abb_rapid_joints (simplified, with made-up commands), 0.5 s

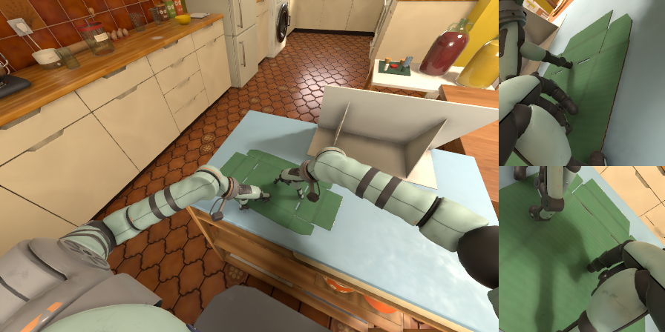R joints 75 19 -72 73 92 -55 0, 495 104 9, 0 -2 -100, 21 98 -2, 62, tips 12 -11 103, 10 91 103, 5 37 62. L joints 11 48 -20 123 72 -64 6, 401 179 3, 11 -13 -99, -63 76 -17, 31, tips 14 -9 91, 13 -68 91, 5 -37 62. Torso joints 223. Base. Camera 138 37 544, 56 33 -76, 44 -90 -6
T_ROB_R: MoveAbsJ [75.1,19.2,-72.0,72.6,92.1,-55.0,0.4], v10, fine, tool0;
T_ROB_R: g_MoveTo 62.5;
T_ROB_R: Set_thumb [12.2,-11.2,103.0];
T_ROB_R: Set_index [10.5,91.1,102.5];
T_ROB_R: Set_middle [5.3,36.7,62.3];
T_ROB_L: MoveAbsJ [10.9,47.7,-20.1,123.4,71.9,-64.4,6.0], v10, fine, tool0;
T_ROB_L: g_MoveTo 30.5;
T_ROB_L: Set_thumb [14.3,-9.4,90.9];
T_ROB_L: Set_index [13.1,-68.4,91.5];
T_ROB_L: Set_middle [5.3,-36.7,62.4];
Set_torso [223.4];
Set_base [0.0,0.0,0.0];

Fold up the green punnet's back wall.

T_ROB_R: MoveAbsJ [75.3,17.9,-72.9,70.3,93.1,-56.4,-0.3], v20, fine, tool0;
T_ROB_R: g_MoveTo 47.3;
T_ROB_R: Set_thumb [14.7,-8.2,104.0];
T_ROB_R: Set_index [18.0,79.7,106.6];
T_ROB_R: Set_middle [5.2,36.6,62.6];
T_ROB_L: MoveAbsJ [13.7,49.5,-19.6,124.3,74.7,-65.9,8.2], v40, fine, tool0;
T_ROB_L: g_MoveTo 14.5;
T_ROB_L: Set_thumb [5.7,-15.9,87.9];
T_ROB_L: Set_index [13.3,-69.0,91.6];
T_ROB_L: Set_middle [5.3,-36.6,62.4];
Set_base [-0.2,0.0,0.0];
